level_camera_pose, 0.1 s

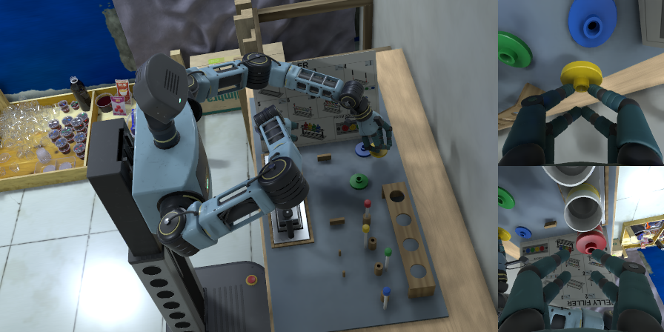R -89 1365 1173, 8 86 51, -99 0 16, 30, tips 18 -23 131, 19 23 131, -19 23 131, -19 -23 131. L 227 1513 1211, 44 86 -25, 52 -1 86, 16, tips 18 16 130, 19 -16 130, -19 -6 127, -19 7 127. Base. Camera 1601, -11 79 61, 99 14 0
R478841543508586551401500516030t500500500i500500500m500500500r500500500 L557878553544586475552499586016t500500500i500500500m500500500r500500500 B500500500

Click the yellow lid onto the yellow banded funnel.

R486842528507589544401502510030m500501500 L543871549535589470568499574000t500487494i500522490m500511494r500489494
